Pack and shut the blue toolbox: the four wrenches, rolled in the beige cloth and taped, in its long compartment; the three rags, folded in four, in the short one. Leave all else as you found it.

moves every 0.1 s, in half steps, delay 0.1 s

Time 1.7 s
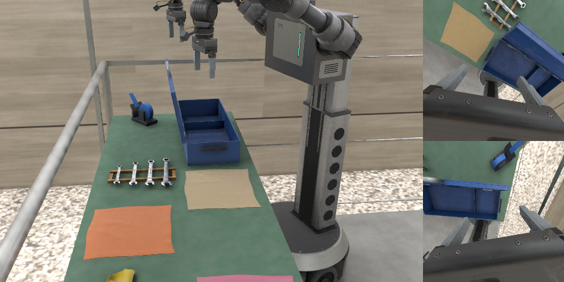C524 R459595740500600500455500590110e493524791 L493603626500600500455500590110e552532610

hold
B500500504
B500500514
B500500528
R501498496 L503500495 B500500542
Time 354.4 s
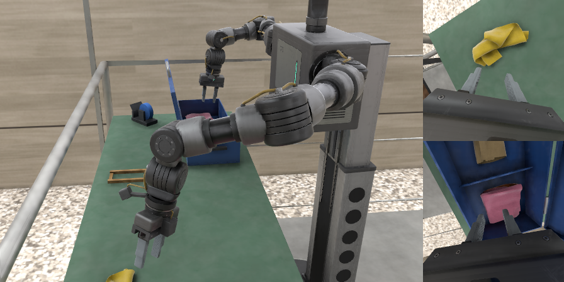C524 R495666730486599504402486486040e560583748 L462664445476596487543523587051e535575446

L491522496516466504500
L491522496516466504500
L493522496515466502500
L493522496513468503500
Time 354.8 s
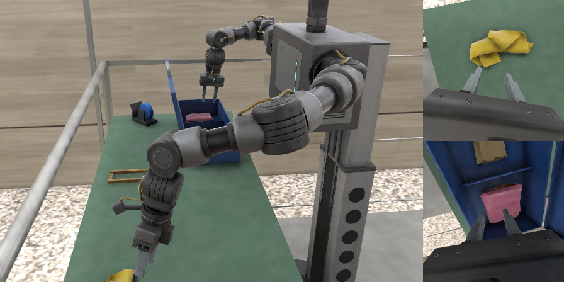C524 R495666730486599504402486486040e560583748 L460669445477597492519512597050e534580447

L493522498511472503500
L491518498511474503500
L493514498511478501500
L496512499509482502500
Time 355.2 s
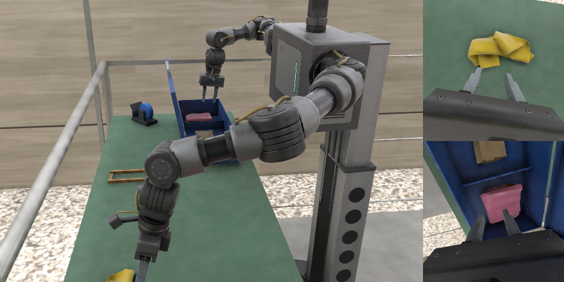C524 R495666730486599504402486486040e560583748 L458673444476597496497504600050e532585448

L496510499507486502500
hold
hold
hold
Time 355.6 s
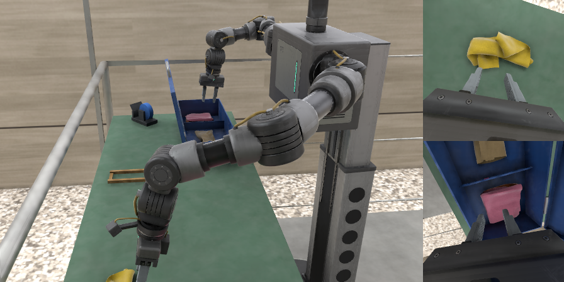C524 R495666730486599504402486486040e560583748 L457675444476597498490500599050e532587448

L498508501499496496496
L496518499500492494489
R500500500 L492530500502488491500
L489534499503486489490
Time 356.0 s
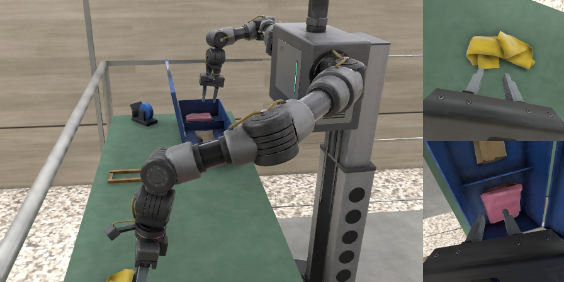C524 R495666730486599504402486486040e560583748 L457678444479598497486500599038e529588450

L490538501503484487500
L492538500501486487497
L494534500500488492500
L496530499500492494500
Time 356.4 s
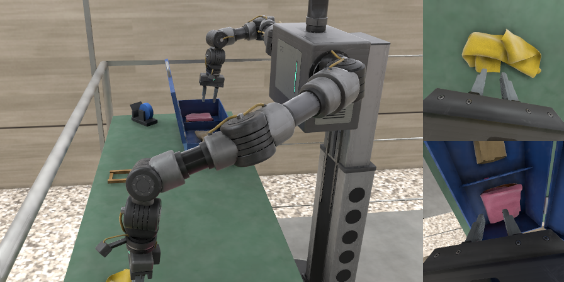C524 R495666730486599504402486486040e560583748 L455686444488599497475500597030e519594460

L498526499
L498524501
L500522500
L502522499
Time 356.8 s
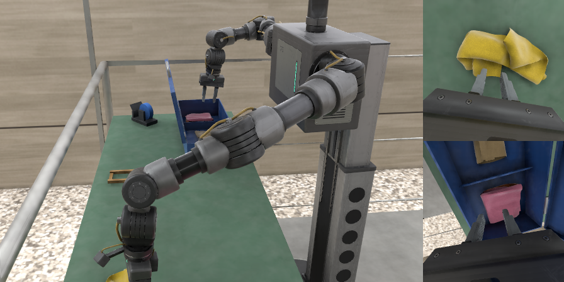C524 R495666730486599504402486486040e560583748 L454691444490599497472500596030e514599468

L500520500
L500518500
L500512500
L500508500
